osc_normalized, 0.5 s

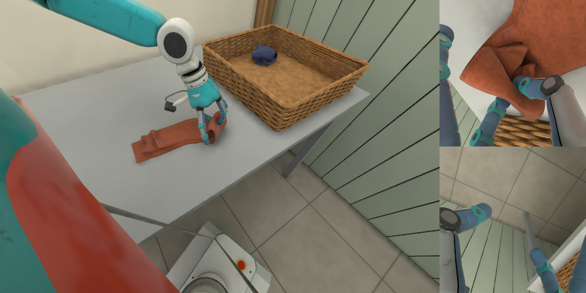R 403 -239 259, 0 -1 -100, 62 78 0, 60, tips 0 -37 124, 96 0 109, 0 36 123, -92 0 112. L 386 248 54, 11 -35 -93, -27 89 -37, 2, tips 0 9 121, 75 0 122, 0 -6 119, -76 0 122. Base. Head 37 54. Camera 134 44 383, 46 35 -81, 60 -80 0

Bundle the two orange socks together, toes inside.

[0.000, 0.000, 0.000, 0.000, 0.000, 0.000, 0.06, 0.000, 0.000, 0.000, 0.000, 0.000, 0.000, 0.000, 0.000, 0.000, 0.000, 0.000, 0.000, -0.037, 0.102, -0.012, -0.369, -0.106, -0.004, 1.00, 0.000, 0.000, 0.000, 0.000, 0.000, 0.000, 0.000, 0.000, 0.000, 0.000, 0.000, 0.000, 0.000, 0.000, 0.000, 0.000, 0.000]
